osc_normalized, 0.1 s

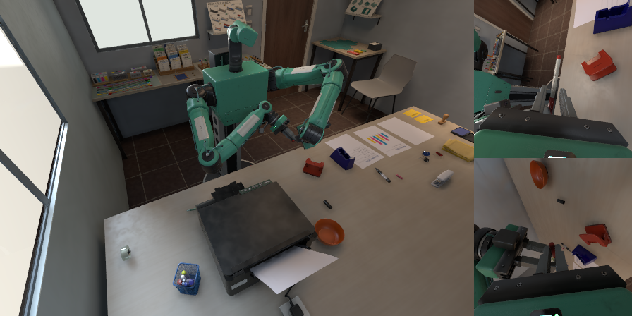R 498 99 271, 74 42 -52, -58 0 -82, 10. L 513 138 273, -64 42 -65, 71 1 -70, 26. Base. Camera 1162 -529 927, -68 32 -67, 44 90 -2

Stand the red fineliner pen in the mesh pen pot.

[-0.001, -0.016, 0.003, 0.000, 0.000, 0.000, 1.00, 0.005, 0.012, 0.007, 0.000, 0.000, 0.000, 0.52, 0.000, 0.000, 0.000]
